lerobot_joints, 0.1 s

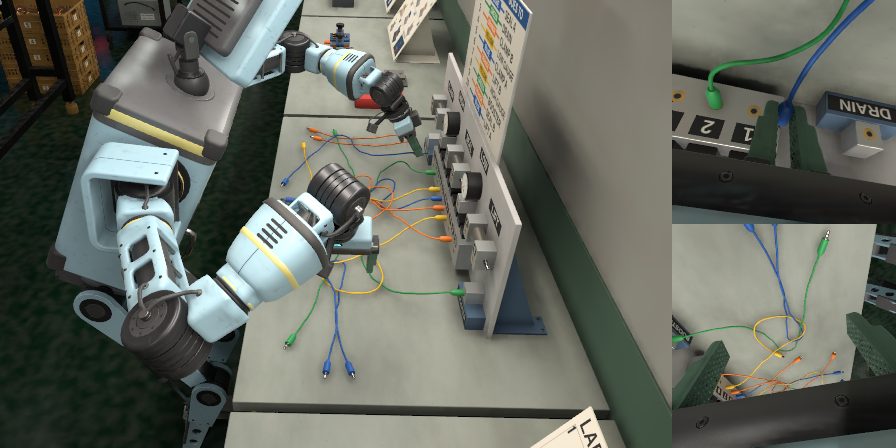R joints 109 75 -57 113 115 -102 -45, 406 -342 239, 0 34 -94, -100 1 0, 110. L joints 117 54 -98 92 71 -61 43, 642 334 84, 49 -2 -87, 3 100 -1, 12. Torso joints 414. Base. Camera 393 -1113 912, 1 80 -60, 100 0 2
{"right_j1.pos": 109.4, "right_j2.pos": 74.6, "right_j3.pos": -57.2, "right_j4.pos": 112.8, "right_j5.pos": 114.7, "right_j6.pos": -101.8, "right_j7.pos": -44.9, "right_grip.pos": 100, "left_j1.pos": 117.4, "left_j2.pos": 53.9, "left_j3.pos": -97.6, "left_j4.pos": 92.4, "left_j5.pos": 71.1, "left_j6.pos": -60.5, "left_j7.pos": 43.1, "left_grip.pos": 11, "t1.pos": 414.5, "forward.pos": 0.0, "left.pos": 0.0, "turn_left.pos": 0.0}

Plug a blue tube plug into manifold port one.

{"right_j1.pos": 109.4, "right_j2.pos": 74.6, "right_j3.pos": -57.2, "right_j4.pos": 112.7, "right_j5.pos": 114.7, "right_j6.pos": -101.8, "right_j7.pos": -45.0, "right_grip.pos": 100, "left_j1.pos": 117.2, "left_j2.pos": 53.6, "left_j3.pos": -97.6, "left_j4.pos": 92.6, "left_j5.pos": 70.7, "left_j6.pos": -60.6, "left_j7.pos": 43.9, "left_grip.pos": 0, "t1.pos": 414.5, "forward.pos": 0.0, "left.pos": 0.0, "turn_left.pos": 0.0}
